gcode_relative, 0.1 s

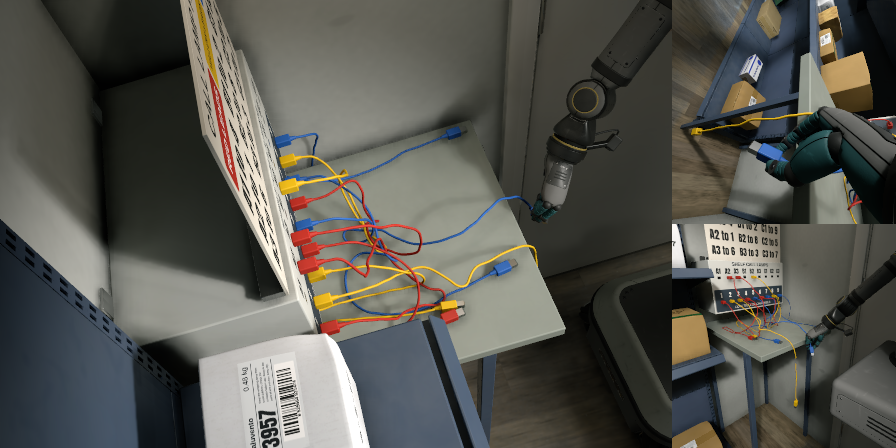R 448 -114 820, 31 -17 -93, 50 87 1, 4, tips 13 28 104, 13 51 105, 6 37 53. Base. Camera 772 487 1883, 2 -55 -84, -96 22 -17

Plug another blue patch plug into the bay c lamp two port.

G91 G1 X0.4 Y-1.9 Z18.0 A3.2 B4.2 C-2.7 S0.0
